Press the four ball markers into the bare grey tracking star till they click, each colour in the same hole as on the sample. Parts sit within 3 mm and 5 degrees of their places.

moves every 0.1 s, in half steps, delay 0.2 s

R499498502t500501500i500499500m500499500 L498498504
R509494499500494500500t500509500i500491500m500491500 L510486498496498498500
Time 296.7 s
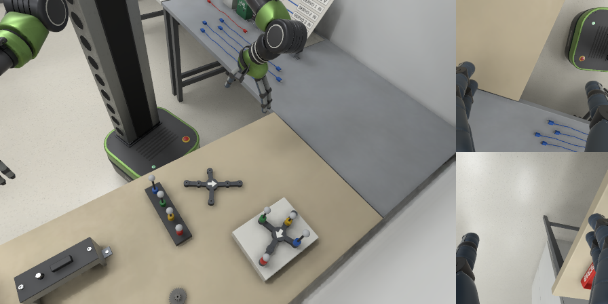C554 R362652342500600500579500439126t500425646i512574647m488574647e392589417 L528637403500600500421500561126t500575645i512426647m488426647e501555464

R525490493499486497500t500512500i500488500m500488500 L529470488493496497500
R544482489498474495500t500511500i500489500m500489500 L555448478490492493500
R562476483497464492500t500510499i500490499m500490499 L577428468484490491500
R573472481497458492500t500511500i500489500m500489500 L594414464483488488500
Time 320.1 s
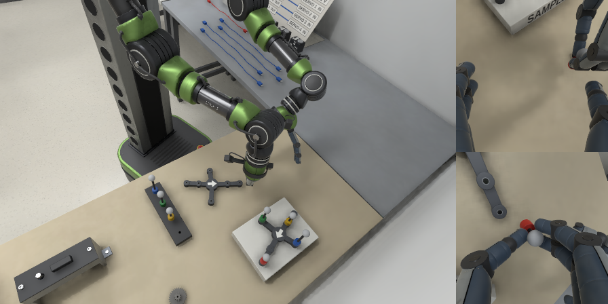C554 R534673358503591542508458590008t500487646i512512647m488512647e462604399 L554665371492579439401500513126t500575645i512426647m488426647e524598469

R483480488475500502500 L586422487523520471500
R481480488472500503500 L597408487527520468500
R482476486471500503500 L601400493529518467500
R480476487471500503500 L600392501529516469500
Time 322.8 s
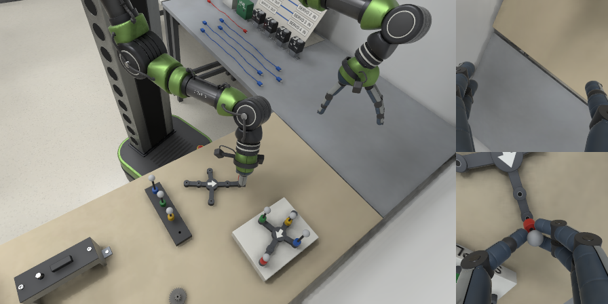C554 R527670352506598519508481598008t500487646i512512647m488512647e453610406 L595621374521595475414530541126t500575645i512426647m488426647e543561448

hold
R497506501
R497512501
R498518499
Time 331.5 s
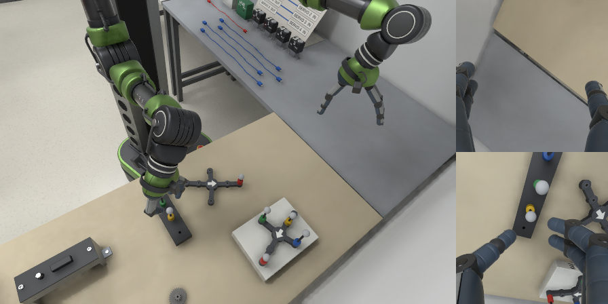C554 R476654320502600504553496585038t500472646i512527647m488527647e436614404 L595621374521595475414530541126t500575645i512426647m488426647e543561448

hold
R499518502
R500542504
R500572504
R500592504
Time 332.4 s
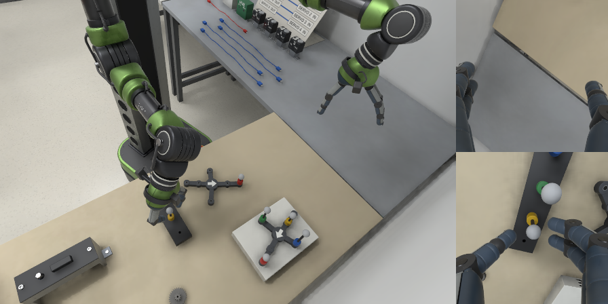C554 R476672320502600504553496585037t500473646i512526647m488526647e436614405 L595621374521595475414530541126t500575645i512426647m488426647e543561448

R499530502t500503499i500498500m500498500
Rt500509497i500493498m500493498
Rt500495502i500502501m500501501
R498500504
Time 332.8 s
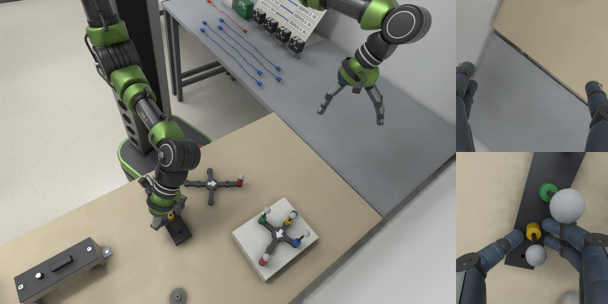C554 R476679320502600503553496585023t500481644i512520646m488521646e436614405 L595621374521595475414530541126t500575645i512426647m488426647e543561448

Rt500494502
hold
Rt500504500i500495500m500495500
R499500502i500495500m500495500
Rt500505500i500495500m500495500
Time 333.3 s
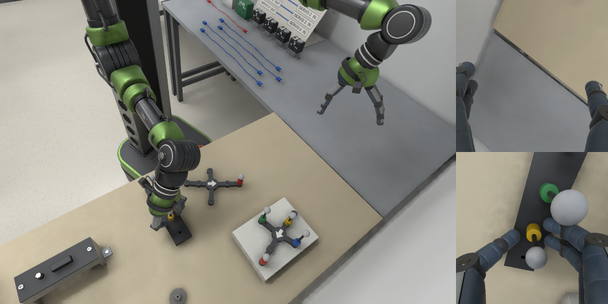C554 R476679320502600503553496585028t500477645i512522647m488522647e436614405 L595621374521595475414530541126t500575645i512426647m488426647e543561448

Rt500504500i500495500m500495500
Rt500504500i500495500m500495500
Rt500504500i500495500m500495500
Rt500504500i500495500m500495500
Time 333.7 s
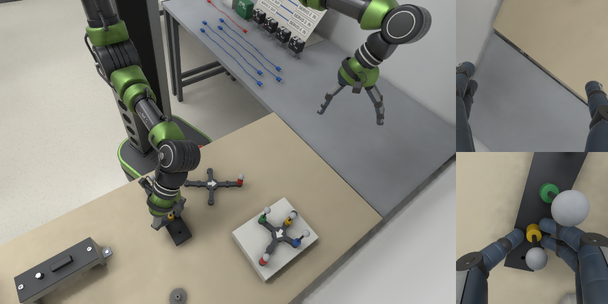C554 R476679320502600503553496585016t500482645i512516647m488516647e436614405 L595621374521595475414530541126t500575645i512426647m488426647e543561448

Rt500504500i500495500m500495500
Rt500503499i500497499m500497499
Rt500512495i500491496m500491496
R499494502t500520489i500484492m500484492
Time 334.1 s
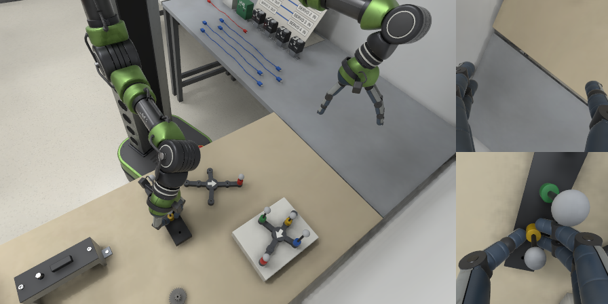C554 R476679320502600503553496585010t500485646i512512647m488512647e436614405 L595621374521595475414530541126t500575645i512426647m488426647e543561448

R499486502t500523487i500482491m500482491
R501468507t500522489
R505450513500498500500t500520490i500482492m500482491
R517438531500492500500m500481491
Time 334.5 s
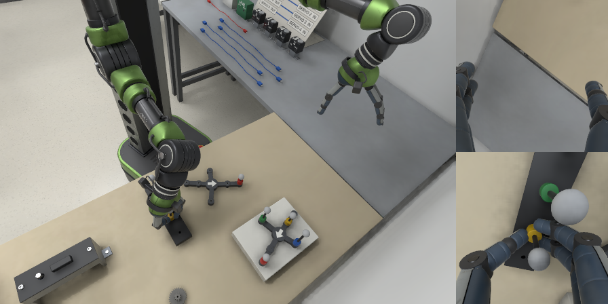C554 R476678320502600503553496585005t500489644i512511646m488511646e435614405 L595621374521595475414530541126t500575645i512426647m488426647e543561448

R532436557503484499500
R548444581505476498500
R559458600505472498500
R562470605506472496500
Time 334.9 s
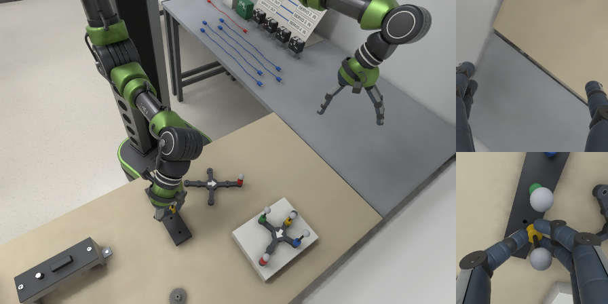C554 R479669326502600504549496587005t500488644i512511646m488511646e434615409 L595621374521595475414530541126t500575645i512426647m488426647e543561448

R559476601505474498500
R552482588505478498500
R543486573505482498500
R530490552505486498500
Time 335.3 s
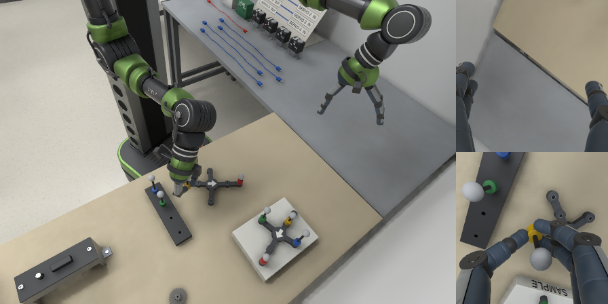C554 R489664342502600507535493593005t500488644i512511646m488511646e432617416 L595621374521595475414530541126t500575645i512426647m488426647e543560448

hold
hold
hold
hold
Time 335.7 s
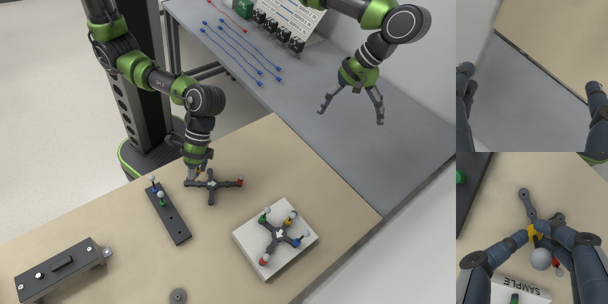C554 R494663350502600509528491596005t500488644i512511646m488511646e432617417 L595621374521595475414530541126t500575645i512426647m488426647e543560448

R499498502
R499502502
R499520502
R499544502501500498500
R498562504
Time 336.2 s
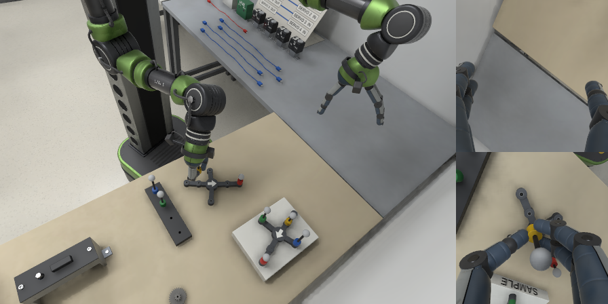C554 R494664350503600509527490596005t500488644i512511646m488511646e432617417 L595621374521595475414530541126t500575645i512426647m488426647e543560448

R499568502503500499500
R499558502
R499544502
R499530502
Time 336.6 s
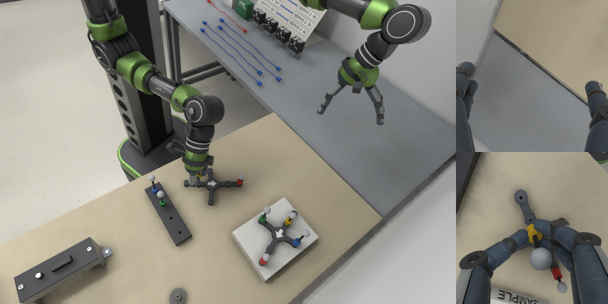C554 R494674350503599511527489596005t500488644i512511646m488511646e432617417 L595621374521595475414530541126t500575645i512426647m488426647e543561448

R498522504
R499518502
R498518504
R499520502t500519491i500482491
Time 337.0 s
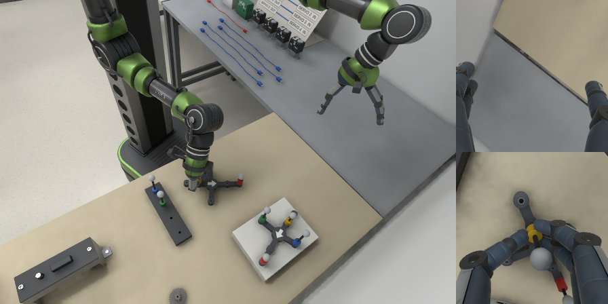C554 R494678350503599511527489595005t500488644i512511646m488511646e432617417 L595621374521595475414530541126t500575645i512426647m488426647e543561448

R499520502
R499522502
R499526502
Rt500520490i500483493m500482492
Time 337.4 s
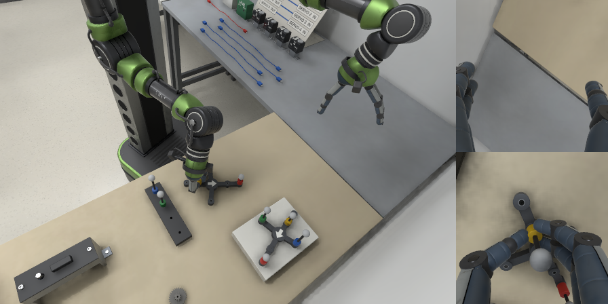C554 R494680350503599510527489596005t500489644i512510646m488511646e432617417 L594621374521595475414530541126t500575645i512426647m488426647e543560447

hold
R498522504
hold
hold
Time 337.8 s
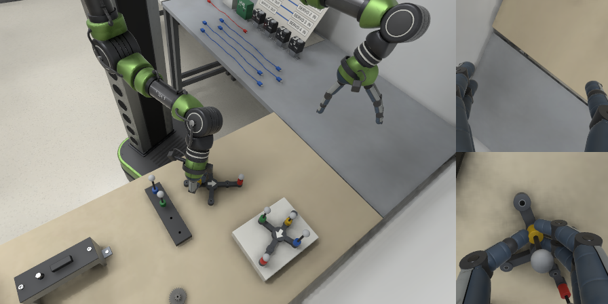C554 R494681350503599510527489596005t500490643i512511646m488511646e432617417 L594621374521595475414530541126t500575645i512426647m488426647e543560447

R498508504
R498498504
R498490504
R498486504
R498486504
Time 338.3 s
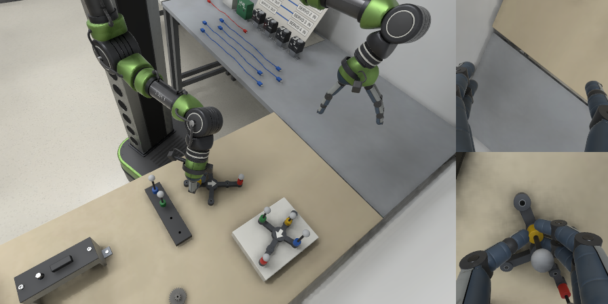C554 R494680350503599511527489596005t500489643i512511646m488511646e432617417 L595621374521595475414530541126t500575645i512426647m488426647e543560447

hold
R498492504
hold
hold
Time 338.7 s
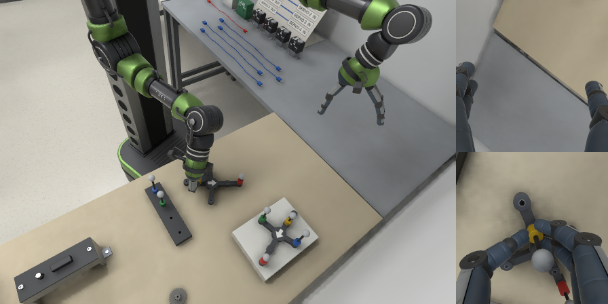C554 R494679350503599511527489596005t500489643i512511646m488511647e432617417 L595621374521595475414530541126t500575645i512426647m488426647e543561448

hold
hold
hold
R499496502
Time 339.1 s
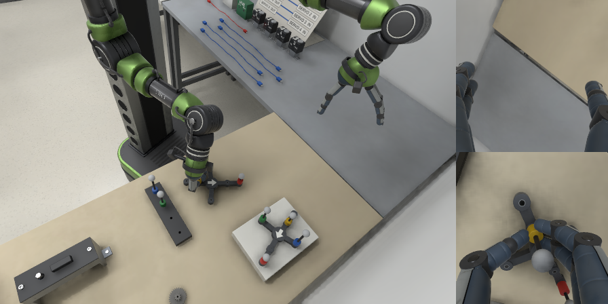C554 R494679350503599511527489596005t500489643i512511646m488511647e432617417 L595621374521595475414530541126t500575645i512426647m488426647e543560448

hold
hold
R500498500
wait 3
R499506502
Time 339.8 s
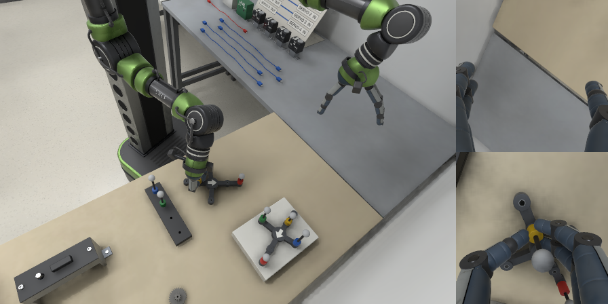C554 R494679350503599511527489596005t500489643i512511646m488511647e432617417 L595621374521595475414530541126t500575645i512426647m488426647e543561448

R498510504t500515493i500486494m500486494
R498506504t500505498i500495498m500495498
R499498502t500499500i500501500m500501500
Rt500498500i500502500m500502500
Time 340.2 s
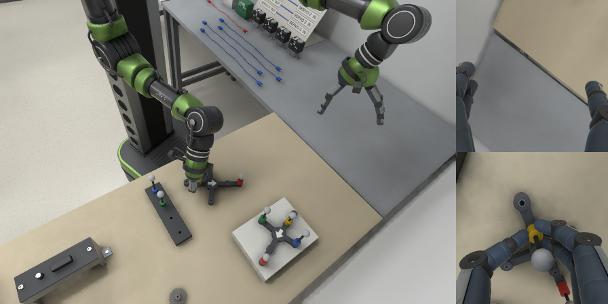C554 R494680350503599511527489596006t500489643i512511646m488512647e432617417 L595621374521595475414530541126t500575645i512426647m488426647e543561448

Rt500497500i500503500m500503500
R499496502t500496500i500504500m500504500
Rt500486501i500514500m500514500
Rt500486502
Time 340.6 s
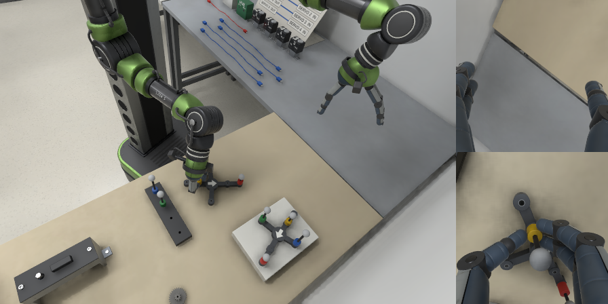C554 R494680350503599511527489596013t500485644i512515647m488515647e432617417 L595621374521595475414530541126t500575645i512426647m488426647e543561448

Rt500491501i500509500m500509499
hold
R499486502t500499500m500501500
R499466502
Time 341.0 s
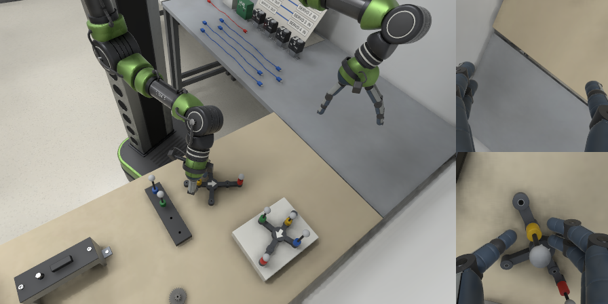C554 R494679350503599511527489596037t500473645i512526647m488527646e432617417 L595621374521595475414530541126t500575645i512426647m488426647e543560448

R499436502
R497408501498504499500
R486392492497510501500
R464394478497518503500
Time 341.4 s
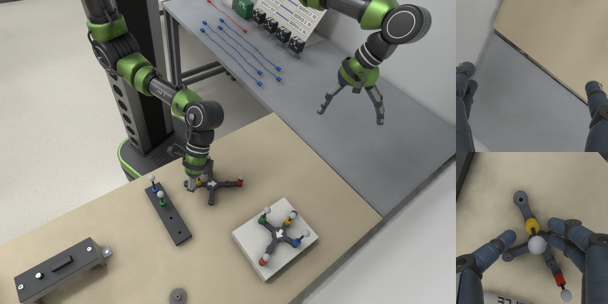C554 R494671350503599510528489595038t500472645i512527647m488527647e432617417 L595621374521595475414530541126t500575645i512426647m488426647e543560448

R439412459495524502500
R417440440494528504500
R406464431494530504500
R404480430494528504500
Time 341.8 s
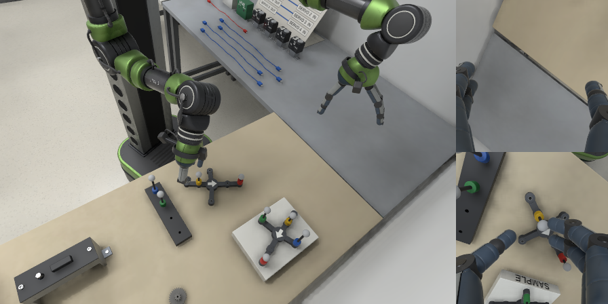C554 R486657344504600507539492592038t500472645i512527647m488527647e431617416 L595621374521595475414530541126t500575645i512426647m488426647e543560448

R415488439494524504500
R430492450494520504500
R451494466497514503500
R473496482
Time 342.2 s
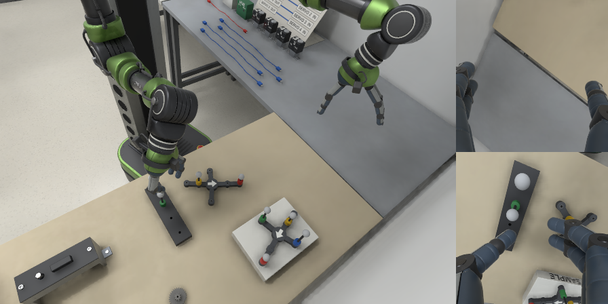C554 R472654333503600504552495586038t500472645i512527647m488527647e430617414 L595621374521595475414530541126t500575645i512426647m488426647e543560448

hold
hold
hold
R499498502
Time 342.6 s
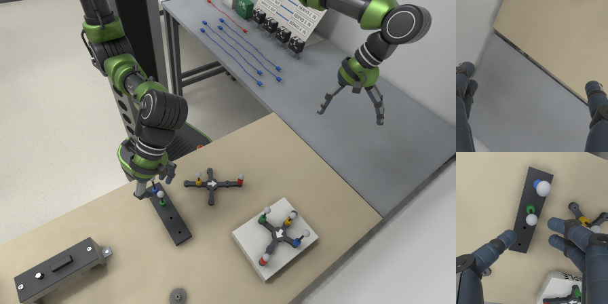C554 R469654330502600504554496584038t500472645i512527647m488527647e430617413 L595621374521595475414530541126t500575645i512426647m488426647e543560448

R499502502
R499518502
R499542502
R499570502
R498592504
R498598504
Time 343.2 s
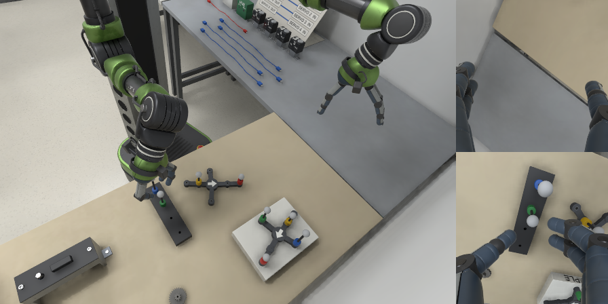C554 R469658330502600504554496584038t500472645i512527647m488527647e429617414 L595621374521595475414530541126t500575645i512426647m488426647e543560448

R498594504t500503500i500496500m500495500
R498574504i500497499m500497499
R498554504t500511497i500491498m500491498
R498530504t500502500i500498500m500498500
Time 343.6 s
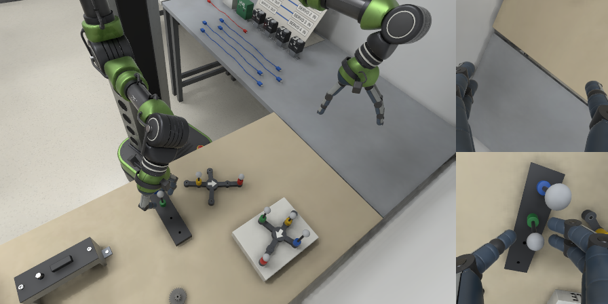C554 R469673330502600504554496584035t500474645i512525647m488525647e429617415 L595621374521595475414530541126t500575645i512426647m488426647e543560448

R498514504t500509497i500492498m500492498
Rt500497502i500502501m500502501
Rm500502501
hold
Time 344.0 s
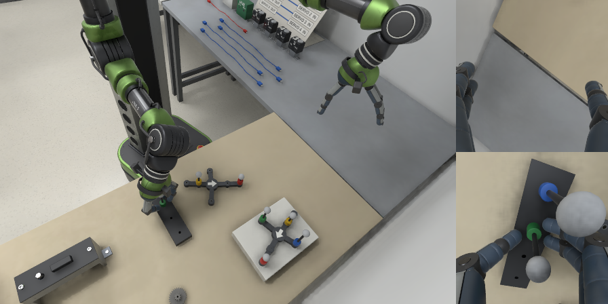C554 R469679330502600504554496584021t500481643i512519645m488519645e429617415 L595621374521595475414530541126t500575645i512426647m488426647e543560448

hold
R499500502t500505500i500496500m500495500
hold
Rt500505500i500495500m500495500
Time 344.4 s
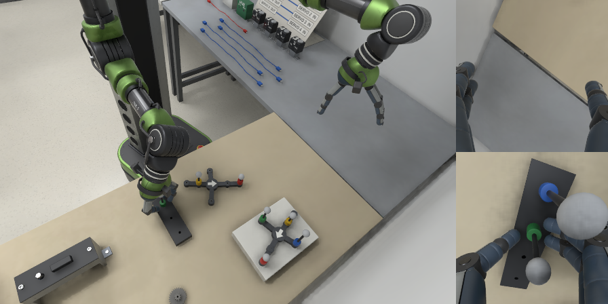C554 R469679330502600503554496584027t500478646i512521646m488521647e429617415 L595621374521595475414530541126t500575645i512426647m488426647e543560448

Rt500505500i500495500m500495500
Rt500505500i500496500m500495500
Rt500505500i500495500m500495500
Rt500505500i500495500m500495500
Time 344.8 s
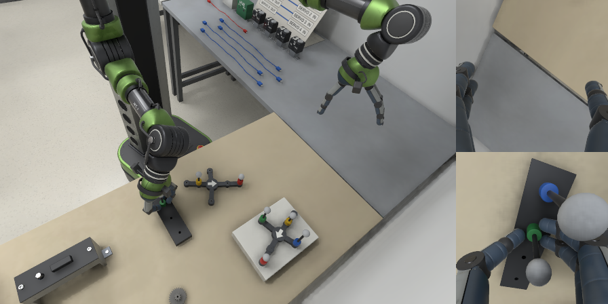C554 R469679330502600503554496584014t500485646i512516646m488515647e429617415 L595621374521595475414530541126t500575645i512426647m488426647e543560448

Rt500501500i500495500m500495500
Rt500505497i500497498m500496498
Rt500514493i500490495m500490495
R499490502t500523488i500485493m500484492
R501478503t500523488i500483492m500483492
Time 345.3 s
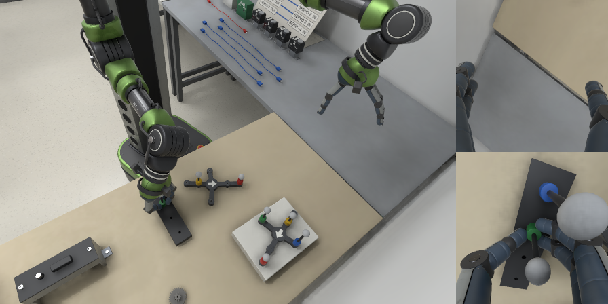C554 R469679330502600503554496584009t500487645i512513647m488512647e429617415 L595621374521595475414530541126t500575645i512426647m488426647e543560448

R507458503500498500500t500521489
R520440504500496500500m500483492
R551430509503488499500i500483492
R582430511503480499500
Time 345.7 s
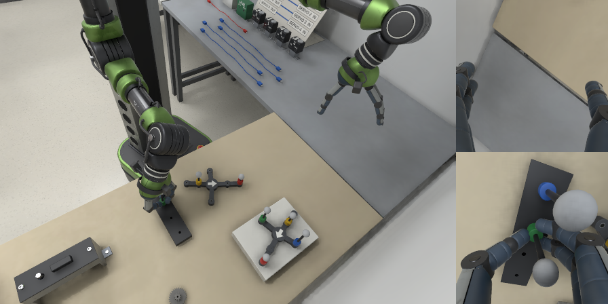C554 R470675330502600503554496584006t500489644i512513646m488511646e429617415 L595621374521595475414530541126t500575645i512426647m488426647e543560448

R609440514505474498500
R622452515505474498500
R621462517506474496500
R613466516506476496500
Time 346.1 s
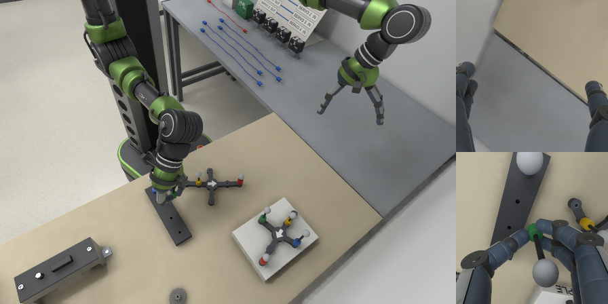C554 R483665332502600505545494589006t500489644i512512646m488511646e435615410 L595621374521595475414530541126t500575645i512426647m488426647e543560447

R592472514503480497500
R571478511503484497500
R544486508
hold
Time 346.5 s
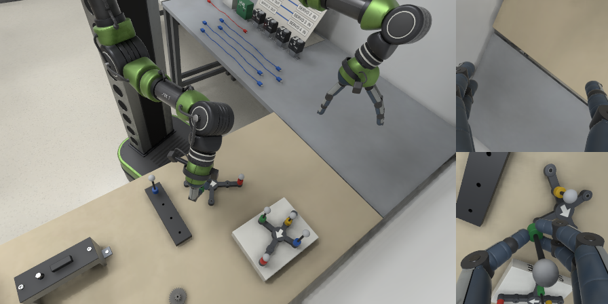C554 R500660334503600508533491594006t500489644i512512646m488511646e443613406 L595621374521595475414530541126t500575645i512426647m488426647e543561448

hold
hold
hold
R500514500
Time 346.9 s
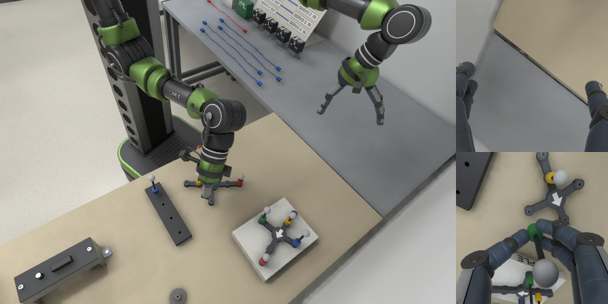C554 R504659335503600509530490595006t500489644i512512646m488511646e445612405 L595621374521595475414530541126t500575645i512426647m488426647e543561448

R502532501
R502558501501500498500
R502572501
R499574502
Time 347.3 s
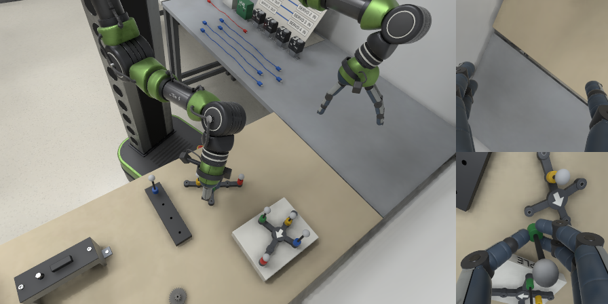C554 R505663334503599509530490595006t500489644i512512646m488511646e445612405 L595621374521595475414530541126t500575645i512426647m488426647e543561448

R499566502
R497548503
R498532504
R498522504t500519490i500482492m500482491
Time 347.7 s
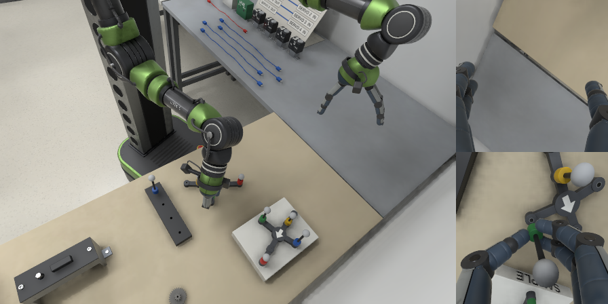C554 R505675334504599510530489595006t500489644i512512646m488511646e445612405 L595621374521595475414530541126t500575645i512426647m488426647e543561448

R499518502
R499516502
R499518502
R499518502
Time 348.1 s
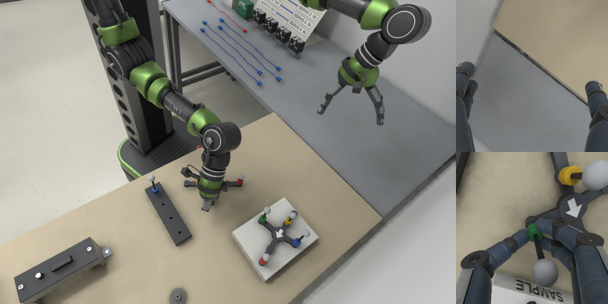C554 R505678334504599510530489595005t500489644i512512646m488511646e445612405 L595621374521595475414530541126t500575645i512426647m488426647e543561448

R499520502
R499520502
R498524504
R498524504
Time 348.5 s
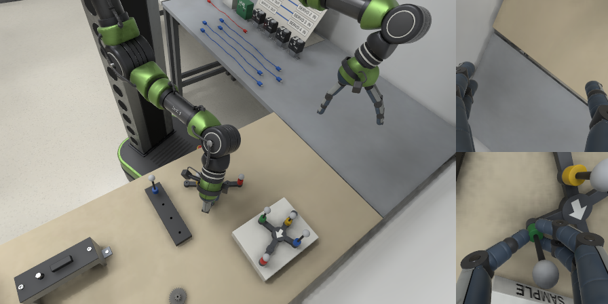C554 R505680334504599509530490595005t500490643i512512646m488511646e445612404 L595621374521595475414530541126t500575645i512426647m488426647e543560448

Rt500520490i500483493m500484493
hold
hold
R498508504
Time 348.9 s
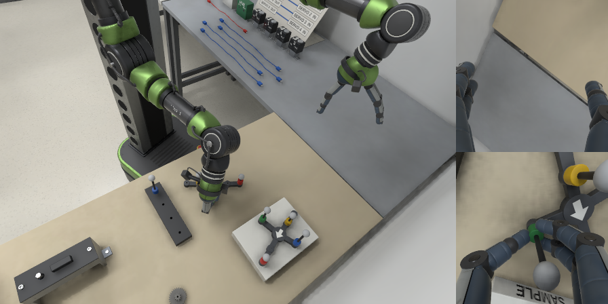C554 R505681334504599509530490595004t500490643i512513645m488511645e445612404 L594621374521595475414530541126t500575645i512426647m488426647e543560447

R498496504
R498490504
R498484504
hold
hold
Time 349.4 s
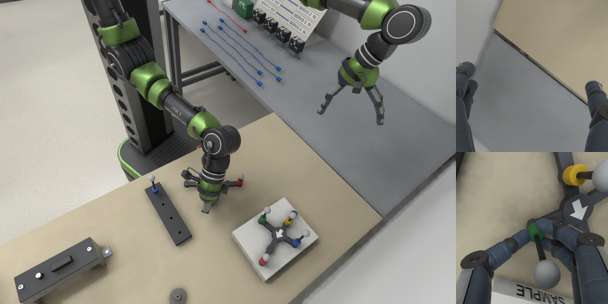C554 R505680334504599510530489595005t500490643i512513646m488511646e445612404 L595621374521595475414530541126t500575645i512426647m488426647e543560447

hold
hold
hold
hold
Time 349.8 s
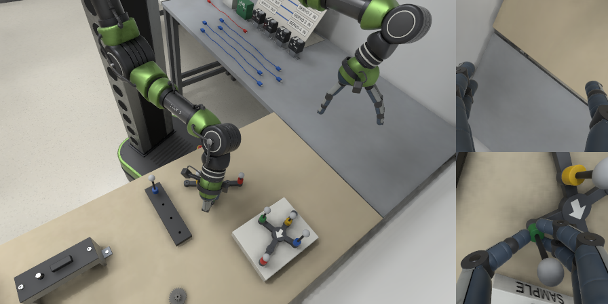C554 R505679334504599510530490595005t500491643i512513646m488511646e445612405 L595621374521595475414530541126t500575645i512426647m488426647e543561448

R499504502
R499510502t500514493i500486494m500487494
R499506502t500505498i500495498m500495498
R499498502t500499500i500501500m500501500
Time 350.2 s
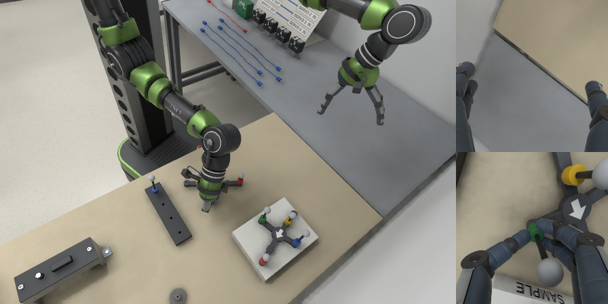C554 R505679334504599510530490595005t500490643i512513646m488511646e445612405 L595621374521595475414530541126t500575645i512426647m488426647e543561448

Rt500498500i500502500m500502500
R499494502t500497500i500503500m500503500
Rt500497500i500504500m500504500
Rt500486501i500512500m500513500
